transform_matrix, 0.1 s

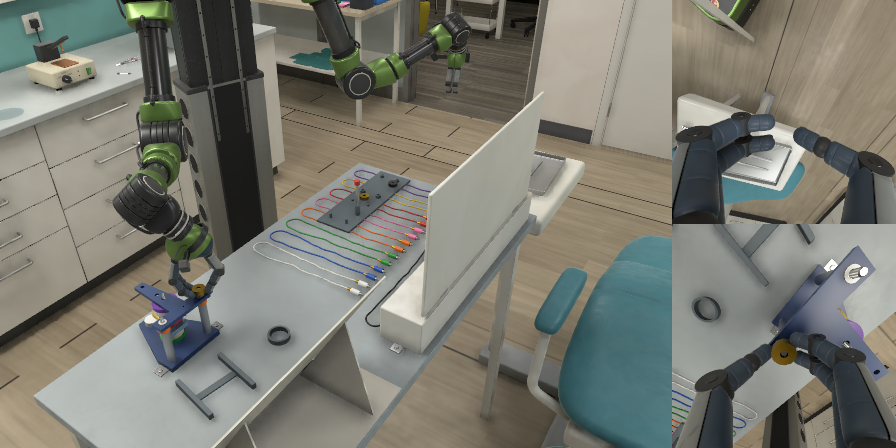R 578 -377 136, 0 0 -100, -40 -92 1, 19, tips 0 -20 145, 12 15 146, -12 16 146. L 163 709 181, 0 0 -100, -60 80 0, 17, tips 0 18 130, 12 -17 131, -12 -16 130. Base. Camera 1532 -634 909, -71 44 -55, 55 84 -3
right matrix: 0.918 -0.398 -0.005 0.578 -0.398 -0.918 -0.004 -0.377 -0.003 0.006 -1.000 0.136; gripper: 0.019; thumb: 0.000 -0.020 0.145; index: 0.012 0.015 0.146; middle: -0.012 0.016 0.146
left matrix: -0.801 -0.598 0.003 0.163 -0.598 0.801 -0.004 0.709 0.000 -0.005 -1.000 0.181; gripper: 0.017; thumb: 0.000 0.018 0.130; index: 0.012 -0.017 0.131; middle: -0.012 -0.016 0.130
base: 0.000 0.000 0.000

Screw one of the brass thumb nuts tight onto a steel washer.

right matrix: 0.568 -0.823 -0.007 0.577 -0.823 -0.568 -0.002 -0.378 -0.002 0.007 -1.000 0.136; gripper: 0.002; thumb: 0.000 0.003 0.134; index: 0.012 -0.002 0.138; middle: -0.012 -0.003 0.138
left matrix: -0.801 -0.598 0.003 0.163 -0.598 0.801 -0.004 0.709 0.000 -0.006 -1.000 0.181; thumb: 0.000 0.017 0.130; index: 0.012 -0.018 0.131
